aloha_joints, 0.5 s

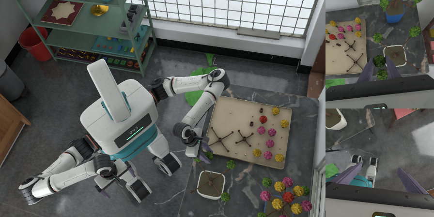R joints 147 50 -106 118 -45 98 -113, 300 -199 329, 0 0 -100, 0 -100 0, 128. L joints 118 39 -96 118 -88 101 -68, 440 196 243, 34 25 -91, 58 -81 -1, 40. Torso joints 246. Base. Camera 865 -186 1671, -47 23 -85, 63 76 -14
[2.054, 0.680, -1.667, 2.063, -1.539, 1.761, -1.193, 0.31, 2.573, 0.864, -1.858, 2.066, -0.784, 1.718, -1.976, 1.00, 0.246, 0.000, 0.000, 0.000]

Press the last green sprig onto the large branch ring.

[2.016, 0.279, -1.633, 1.733, -1.530, 1.761, -1.123, 0.23, 2.573, 0.865, -1.858, 2.066, -0.783, 1.718, -1.976, 1.00, 0.246, 0.000, 0.000, 0.000]
